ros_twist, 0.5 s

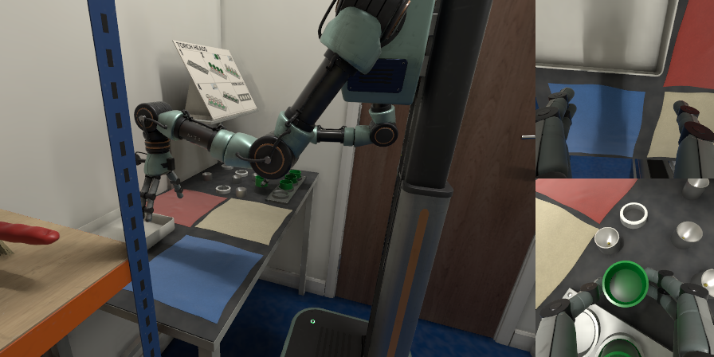R 422 -230 803, 53 30 -80, 50 -87 0, 47, tips 0 -32 146, 12 32 147, -12 33 147. L 544 237 875, 0 0 -100, 0 -100 0, 126, tips 0 75 145, 12 -74 147, -12 -74 147. Base. Camera 58 830 1216, 29 -89 -34, -95 -32 3

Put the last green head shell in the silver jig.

right_twist: {linear: {x: -0.067, y: 0.020, z: 0.006}, angular: {x: 0.01, y: 0.01, z: 0.59}}
right_gripper: {position: 0.033}
right_thumb: {thumb_x: 0.000, thumb_y: 0.000, thumb_z: 0.000}
right_index: {index_x: 0.000, index_y: 0.000, index_z: 0.000}
right_middle: {middle_x: 0.000, middle_y: 0.000, middle_z: 0.000}
left_twist: {linear: {x: 0.000, y: -0.001, z: 0.000}, angular: {x: 0.00, y: 0.00, z: 0.00}}
left_gripper: {position: 0.126}
left_thumb: {thumb_x: 0.000, thumb_y: 0.000, thumb_z: 0.000}
left_index: {index_x: 0.000, index_y: 0.000, index_z: 0.000}
left_middle: {middle_x: 0.000, middle_y: 0.000, middle_z: 0.000}
cmd_vel: {linear: {x: 0.000, y: 0.000}, angular: {z: 0.000}}
